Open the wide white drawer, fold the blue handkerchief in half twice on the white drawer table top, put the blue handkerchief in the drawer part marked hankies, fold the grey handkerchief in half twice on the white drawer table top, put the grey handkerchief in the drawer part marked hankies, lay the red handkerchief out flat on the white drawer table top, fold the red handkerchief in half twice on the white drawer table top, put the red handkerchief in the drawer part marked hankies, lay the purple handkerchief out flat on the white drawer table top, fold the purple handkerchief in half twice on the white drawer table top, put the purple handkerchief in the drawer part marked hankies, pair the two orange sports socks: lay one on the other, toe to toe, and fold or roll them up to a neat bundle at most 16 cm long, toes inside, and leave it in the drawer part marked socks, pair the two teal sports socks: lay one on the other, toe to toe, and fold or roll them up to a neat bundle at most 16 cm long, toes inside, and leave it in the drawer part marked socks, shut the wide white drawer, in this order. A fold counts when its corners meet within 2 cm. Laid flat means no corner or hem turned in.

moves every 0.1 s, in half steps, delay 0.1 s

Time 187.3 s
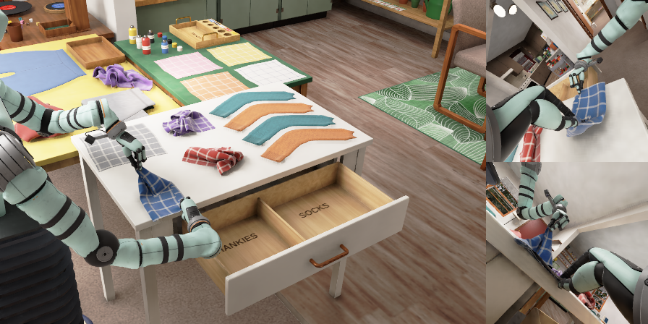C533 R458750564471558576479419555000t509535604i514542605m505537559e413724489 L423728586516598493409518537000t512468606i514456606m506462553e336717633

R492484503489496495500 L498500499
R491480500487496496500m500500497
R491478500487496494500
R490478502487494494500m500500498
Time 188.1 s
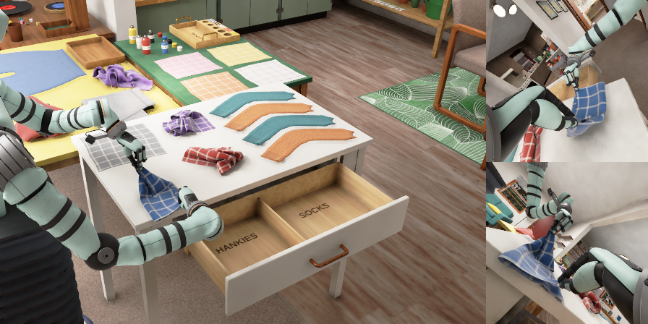C533 R457744565471571564471430565000t508536604i515539604m505538553e415723485 L424728586516598493409518537000t512468606i514456606m506462553e336717633

hold
R494498499
R490492497498498499500
R486486497496496498500
R481480497495496497500
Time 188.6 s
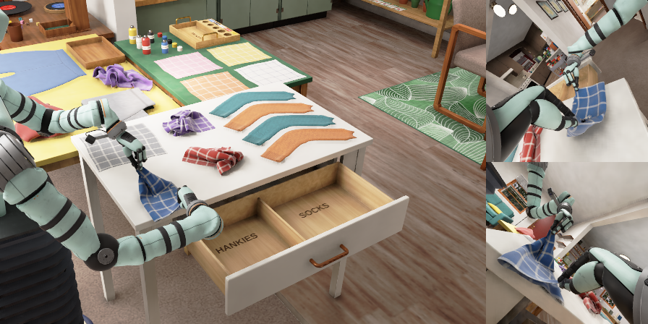C533 R456744565471571563470430565000t508536604i515538604m505538553e415723484 L424728586516598493409518537000t512468606i514456606m506462553e336717633

R479474498493496496500
R479472501493494496500
R480474504493494496500
R481474506493494496500
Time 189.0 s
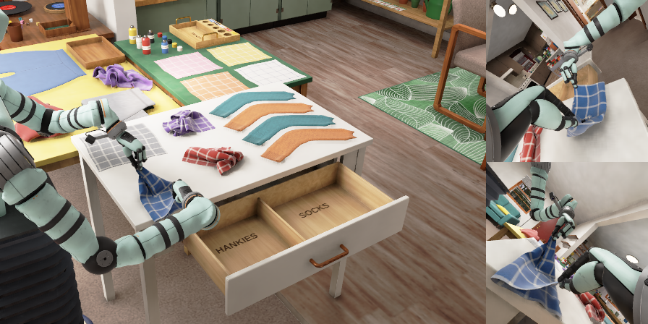C533 R453739565470575559466434567000t508536604i515538604m505538553e415722481 L424728586516598493409518537000t512468606i514456606m506462553e336717633

R481474506493494496500
R482476509493492496500
R483476512494492495500
R484476514494494495500
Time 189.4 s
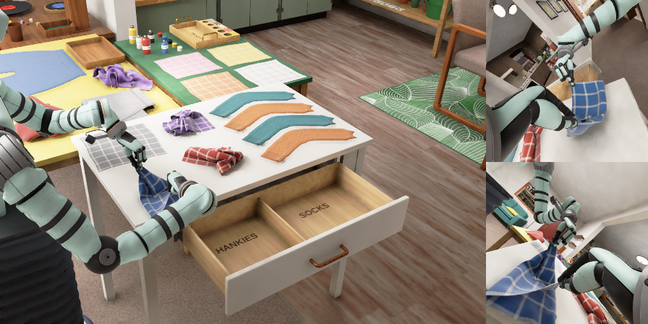C533 R450733566470580553461439569000t508536604i515538604m505538553e417720480 L424728586516598493409518537000t512468606i514456606m506462553e336717633

R485476517493494496500
R488480514495494497500
R490488511496496498500
R493494505
